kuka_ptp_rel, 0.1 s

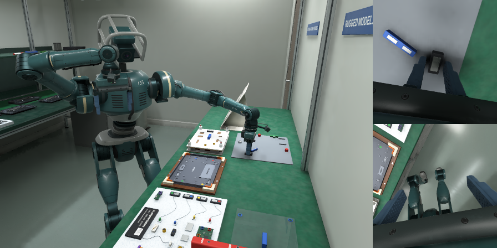R joints 130 37 -100 103 -56 97 -115, 392 -141 344, 0 0 -100, 0 -100 0, 110. L joints 28 72 -29 80 -106 87 38, 412 549 27, 0 0 -100, 64 -77 0, 32. Torso joints 366. Base. Camera 1384 -361 616, -83 45 -32, 48 88 0

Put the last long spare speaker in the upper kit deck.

L: PTP_REL {A1 -0.07, A2 -0.05, A3 -0.04, A4 0.03, A5 -0.03, A6 -0.10, A7 0.06}
